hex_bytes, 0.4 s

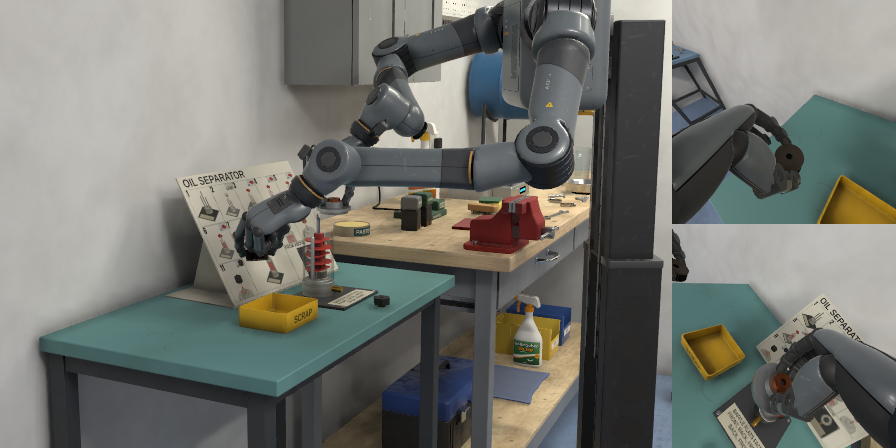R -4 274 1849, -1 100 0, -99 -1 11, 28, tips 16 23 123, 25 69 125, 6 66 124, -13 42 56. L -139 328 1580, -20 86 46, 86 -6 50, 21, tips 17 -21 123, 26 -72 125, 6 -45 63, -14 -43 56. Base. Camera 502, 0 17 98, 100 0 0

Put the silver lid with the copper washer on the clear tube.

54498F847800800810DD6800800800800800800800800800800800800800800800800800800EFF7EF8007F6800800800800800800800800800800800800
